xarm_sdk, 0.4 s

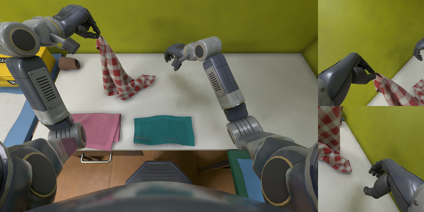R 595 -62 926, 15 9 -98, 80 58 17, 44, tips 15 18 124, 21 76 125, 4 77 125, -12 77 122, -28 78 109. L 545 212 1123, 49 -19 -85, -79 32 -53, 0, tips 14 -39 125, 16 -53 126, 6 -45 62, -10 -43 56, -22 -42 51. Base. Head 0 62. Camera 98 0 1440, 47 0 -88, 0 -100 0
right.set_servo_cartesian([594.7, -61.6, 925.7, 170.0, 0.6, 125.8])
right.set_gripper_position(389)
right.move_thumb(14.9, 17.6, 124.4)
right.move_index(20.9, 76.4, 125.2)
right.move_middle(4.0, 76.7, 125.2)
right.move_ring(-12.3, 77.0, 121.9)
right.move_little(-27.7, 78.4, 109.3)
left.set_servo_cartesian([544.9, 212.1, 1122.5, -148.2, 0.2, -111.8])
left.set_gripper_position(0)
left.move_thumb(14.4, -39.5, 125.5)
left.move_index(16.3, -53.3, 126.0)
left.move_middle(6.2, -44.9, 62.2)
left.move_ring(-10.1, -42.8, 56.0)
left.move_little(-21.7, -41.6, 50.8)
base.move(0.0, 0.0, 0.0)
head.move(-0.1, 62.0)

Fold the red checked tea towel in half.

right.set_servo_cartesian([609.2, -9.5, 880.5, 174.2, 0.7, 138.6])
right.set_gripper_position(390)
right.move_thumb(15.0, 17.3, 124.4)
right.move_index(20.9, 76.6, 125.2)
right.move_middle(4.2, 77.1, 125.2)
right.move_ring(-12.4, 76.8, 121.9)
right.move_little(-27.9, 79.0, 109.1)
left.move_thumb(15.8, -53.3, 121.1)
left.move_index(18.3, -40.3, 122.1)
left.move_middle(6.2, -44.4, 62.6)
left.move_ring(-10.2, -43.1, 55.9)
left.move_little(-21.1, -41.1, 50.8)
base.move(-0.1, 0.0, 0.0)
head.move(-0.1, 61.9)
